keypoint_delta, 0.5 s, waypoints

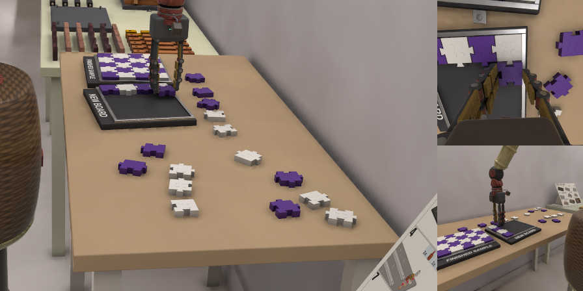R -88 603 1824, 0 100 0, 94 0 33, 44. Base. Camera 659, 3 39 92, 100 -9 0

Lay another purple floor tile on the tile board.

R500503499472499491529500511 B500500500
